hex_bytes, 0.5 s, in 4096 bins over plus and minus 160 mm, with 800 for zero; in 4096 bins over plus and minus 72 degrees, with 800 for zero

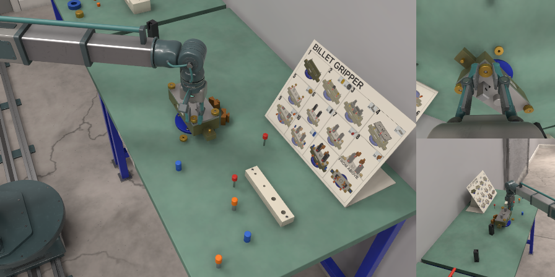R -39 919 955, 0 100 0, -97 0 23, 24. Base. Camera 1027, 0 73 69, 100 0 0

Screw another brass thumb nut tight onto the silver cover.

7FA7FF8007FF7FC957FFF800800800
